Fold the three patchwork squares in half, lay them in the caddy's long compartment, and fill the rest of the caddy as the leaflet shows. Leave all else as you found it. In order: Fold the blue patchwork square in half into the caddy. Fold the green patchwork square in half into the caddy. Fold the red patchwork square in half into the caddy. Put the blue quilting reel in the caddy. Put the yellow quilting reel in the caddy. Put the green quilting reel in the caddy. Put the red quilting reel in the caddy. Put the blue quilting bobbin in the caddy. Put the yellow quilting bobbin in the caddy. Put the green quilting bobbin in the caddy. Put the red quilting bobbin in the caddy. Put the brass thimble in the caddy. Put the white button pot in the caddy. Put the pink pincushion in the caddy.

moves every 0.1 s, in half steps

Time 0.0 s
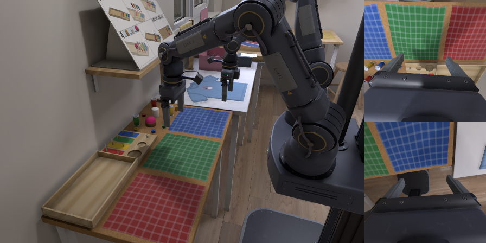C530 R551628527500600500538500593110e610518527 L492616456500600500462500408110e542524406

R502498499500500500496 L502498499500500500496
R500500500500504500500 L504502503500504500500
R496504505500510500492 L506506511500510500492
R493508508500516500500 L511512519500516500500
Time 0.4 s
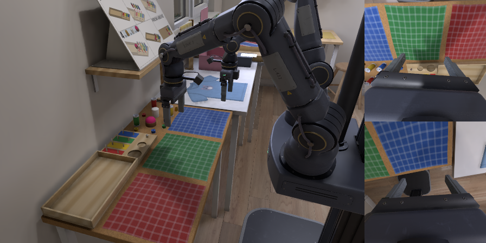C530 R550629528500600500542500591102e609518527 L493617457500600500458500409102e542524407

R491510512500522500496 L513514527500522500496
R488510516500528500500 L516518534500528500500
R486512519500532500495 L518522538501534502495
R482514521501536502500 L521524543501536502500
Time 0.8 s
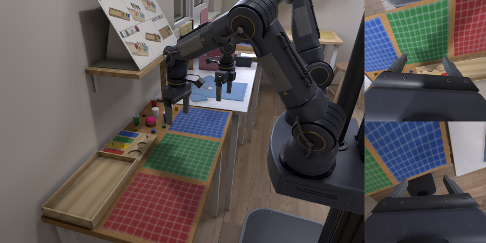C530 R547631532500600500560500580093e605520528 L496622465500600500439500420093e540526410

R482516521501538502496 L521526543500536500496
R482516521500538500500 L520524544500536500500
R482514521500538500496 L520526544500538500496
R482514521500536500500 L520524544500538500500
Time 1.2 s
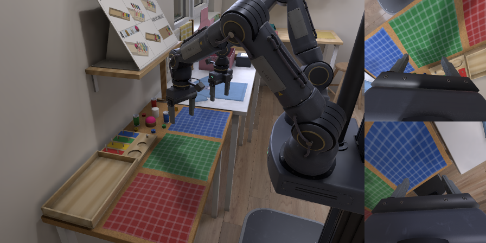C530 R543635536500600500579500561085e600522528 L499627474500600500421500439085e537529416

R484514520500536500496 L521524543500538500496
R482514521500536500500 L521526543502538499500
R484516520501538502496 L521526543502536499496
R484516520501536502500 L519524542501536502500
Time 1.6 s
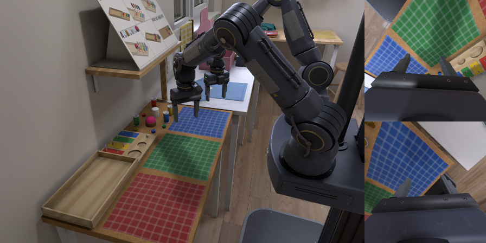C530 R539638540500600500591500541077e594524529 L503632482500600500409500459077e534534422

R484514520500536500496 L521524543501536502496
R481514520500536500500 L520524541500536500500
R481514520500538500495 L519526542500536500495
R483514519500536500500 L519526542500536500500
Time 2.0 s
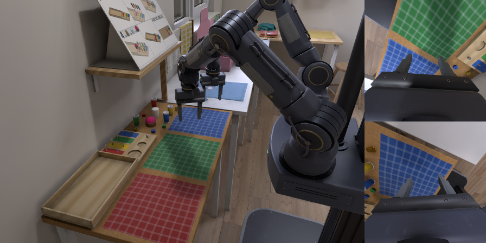C530 R535641545500600500599500515068e589527529 L507638491500600500401500485068e532539429

R484514520502536499496 L520524544500536500496
R484514520503536501500 L521524543500536500500
R481514520501536502496 L520524541501538502496
R483514519500534500500 L519524540503534501500
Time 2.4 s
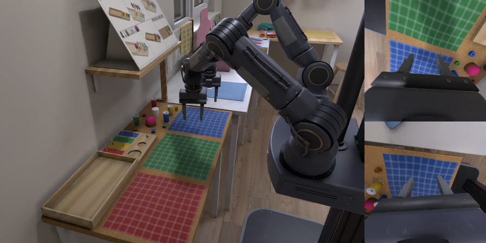C530 R531645550500600500599500485060e584530528 L511644502500600500401500515060e531544436

R486512517500530500496 L516520534502530499496
R489508513501524502500 L513516527500524500500
R491506509501518502500 L512510521500518500500
R496504505500512500500 L507506512500512500500
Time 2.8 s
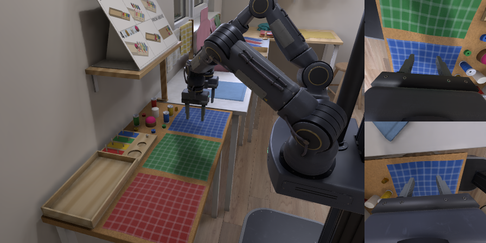C530 R529647553500600500595500470056e580533529 L514647508500600500405500530056e530549441

L502502504
R502498499
hold
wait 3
R503498496 L502498495
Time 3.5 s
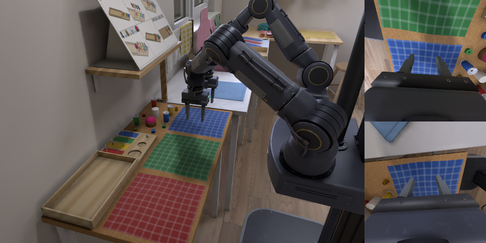C530 R529647553500600500595500469056e580534529 L514647508500600500405500532056e530550442

hold
hold
hold
R499508498 L502508499
R500520500 L502520499
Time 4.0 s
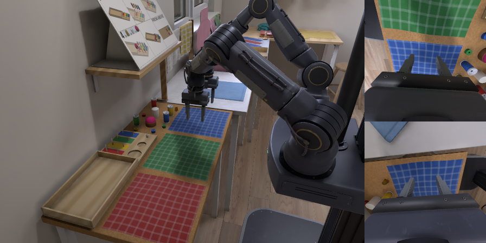C530 R529648553500600500595500469056e579534529 L514648508500600500405500532056e530550442

R501530502 L501530497
R501532502 L499534498
R501534502 L501534497
R501534502 L502534499
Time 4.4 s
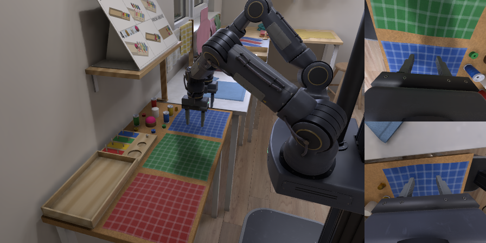C530 R529655553500600500595500469056e576538530 L514655508500600499405500532056e529553444

R501530502 L501530497
R502526499 L501526497
R502514499 L499514498
R501504497 L502504499
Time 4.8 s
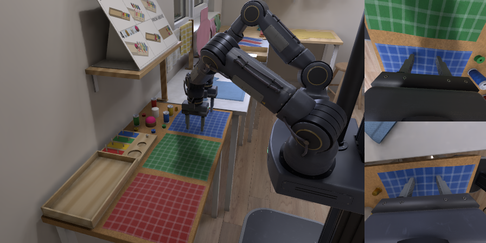C530 R529660554500600500595500469056e573541531 L513660507500600499405500532056e528556445

hold
hold
hold
R502500499 L502502499
R502502499 L501504497
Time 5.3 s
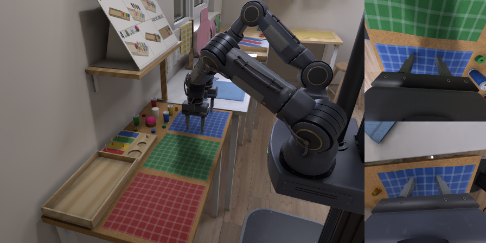C530 R529661554500600500595500469056e573541531 L514661508500600500405500532056e528556445

R501504497 L501506497
R501504497 L501506497
R499504498 L502504499
R502504499 L500504500
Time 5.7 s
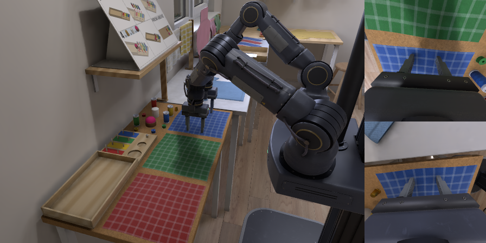C530 R529662554500600500595500469056e573542532 L514662507500600500405500532056e528557446

R502504499 L502504499
R502506499 L501506497
hold
L501504497
R502504499
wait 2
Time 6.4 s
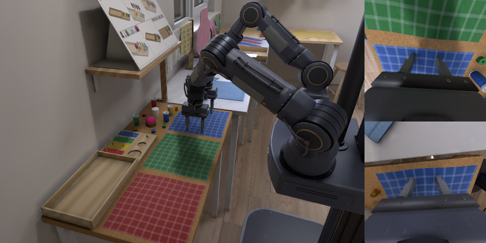C530 R528662554500600500595500469056e573542532 L514662507500600500405500531056e528557446

R502504499500500500493 L502504499500500500493
hold
R502504499500500500493
hold
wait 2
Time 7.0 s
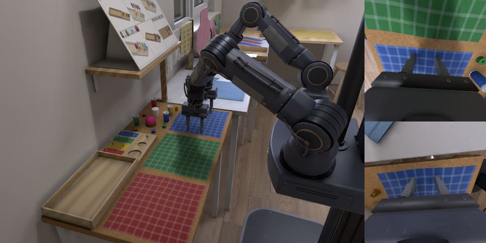C530 R528662554500600500595500469050e573542532 L514662508500600500405500531050e528557446

R502504499500500500493 L501504497500500500494
hold
hold
hold
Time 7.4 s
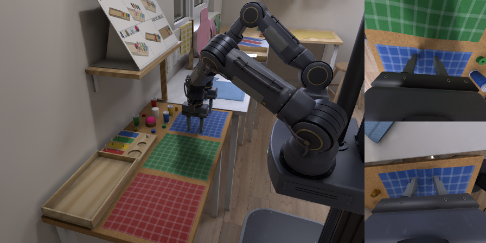C530 R528662554500600500595500469044e573542532 L513662508500600500405500531044e528557446

R504504498500500500494 L501504497500500500493
hold
hold
hold
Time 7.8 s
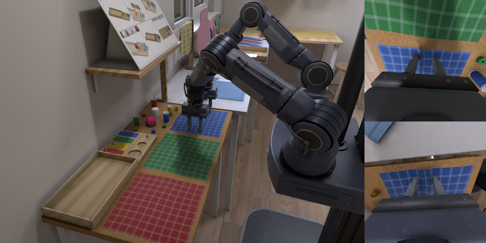C530 R528662554500600500595500469038e573542532 L513662508500600500405500531038e528557446

R502504499500500500494 L501504497500500500494
hold
hold
hold
R502504499500500500494 L503504496500500500494
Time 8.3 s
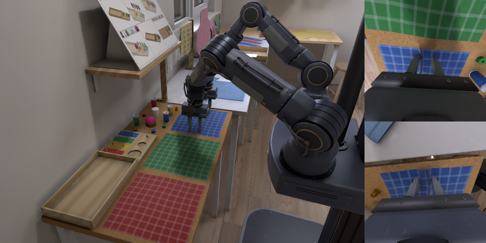C530 R528662554500600500595500469028e573542532 L513662508500600500405500531028e528557446

hold
hold
hold
R502504499500500500493 L501504497500500500494
hold
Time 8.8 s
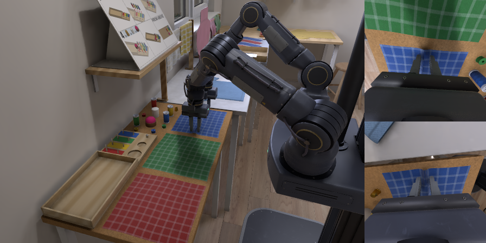C530 R528662554500600500595500469021e573542532 L514662508500600500405500531022e528557446

L501506497
hold
R502504499502500499494 L501504497500500500493
hold
R503504496500500500500
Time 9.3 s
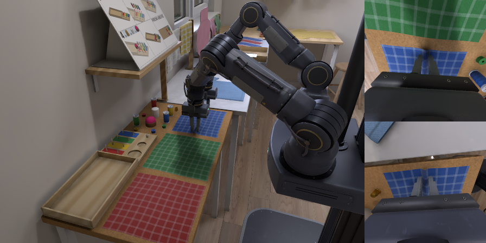C530 R528662554500600500595500469016e572542531 L514662508500600500405500531016e528557446

hold
R504504498500500500494 L501504497500500500494
hold
hold
hold
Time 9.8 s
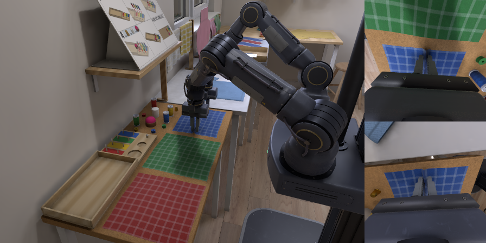C530 R529662554500600500595500469011e573542532 L513662508500600500405500531010e528557446

R502504499500500500497 L501504497500500500497
R502504499500500500497
hold
hold
R501504497500500500495 L501506497500500500495
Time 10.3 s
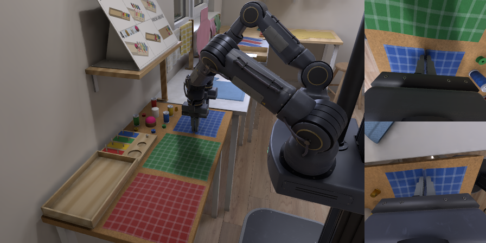C530 R529662554500600500595500469006e573542532 L513662508500600500405500531005e528557446

hold
L503504496
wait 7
R502494499 L501496497
R502484499 L501484497
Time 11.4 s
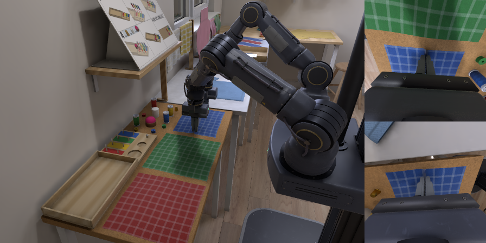C530 R529662554500600500595500469002e573542532 L513662508500600500405500531002e528557445

R501470497 L502470499
R501460497 L504460498
R502452499 L503452496
R502444499 L501446497
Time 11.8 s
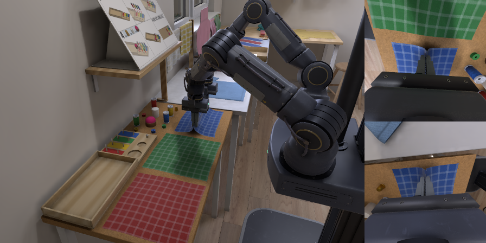C530 R528656554500600500595500469002e576537530 L514656508500600500405500531002e529553443

R502440499 L502440499
R502440499 L502440499
R501442497 L501440497
R499444494 L499444494
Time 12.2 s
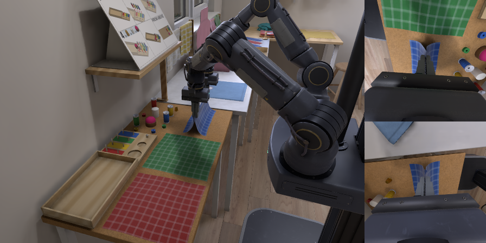C530 R529642554500600500595500469002e582531528 L514642508500600500405500531002e531547440

R498446488 L496448489
R495452482 L495454482
R492462473 L492462473
R488470466 L490468465
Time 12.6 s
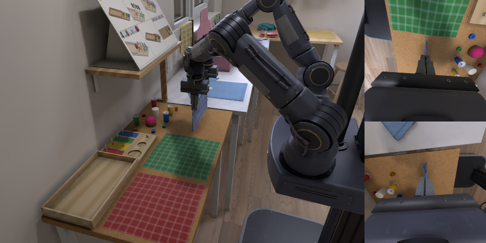C530 R527633550500600500595500469002e586527525 L512633504500600500405500531002e532542435

R485476456 L485476456
R484480450 L482482451
R482486446 L481486444
R481488444 L483486443498500501500
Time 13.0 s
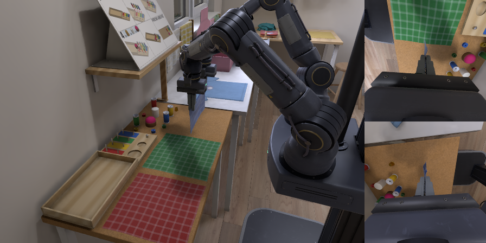C530 R524629541500600500595500469002e585525520 L509629495500600500405500531002e532537427

R481488444 L481488444
R480486443 L481488444
R480488443 L480488443
R481488444 L483486443
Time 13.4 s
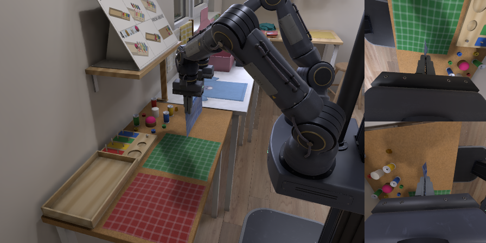C530 R519626529500600500595500469002e584525515 L504626483500600500405500531002e533534418

R482488446 L482486446
R483488448 L483488448
R485488451500498500500 L483488452
R487490459 L487490459
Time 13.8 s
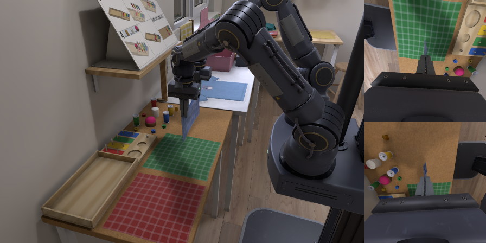C530 R515624519500600500595500469002e582524510 L501624473500600500405500531002e534531410

R490492469 L489492467
R494494476 L494494476
R497496486 L497496486
hold
